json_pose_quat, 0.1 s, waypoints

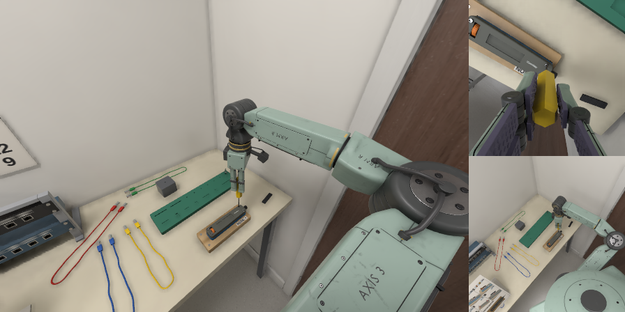R 643 -170 158, 0 0 -100, 83 -56 0, 20. Base. Camera 241 -27 566, 79 -25 -57, -30 -95 0
{"arm": {"position": [0.643, -0.170, 0.158], "rotation": [0.000, 0.883, 0.469, -0.001], "gripper": 0.020}, "base": [0.000, 0.000, 0.000]}

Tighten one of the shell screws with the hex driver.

{"arm": {"position": [0.643, -0.170, 0.163], "rotation": [0.000, 0.718, 0.696, 0.000], "gripper": 0.000}, "base": [0.000, 0.000, -0.001]}
